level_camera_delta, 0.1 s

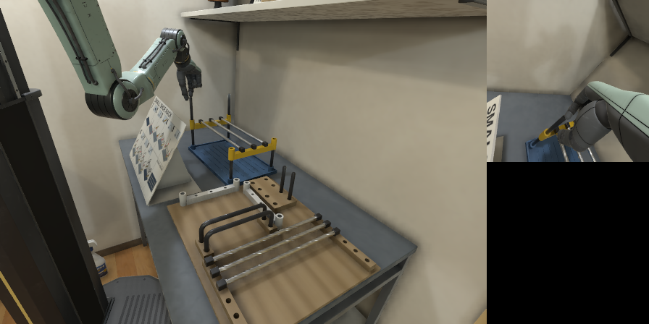R -227 245 1077, 1 99 10, 22 -10 97, 13, tips 20 33 148, 21 78 149, 8 52 90, -13 48 80. Base. Camera 524, 2 46 89, 100 -5 0

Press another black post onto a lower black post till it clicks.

R499515498498500500501t500500500i500501500m500500500r500500500 B500500500
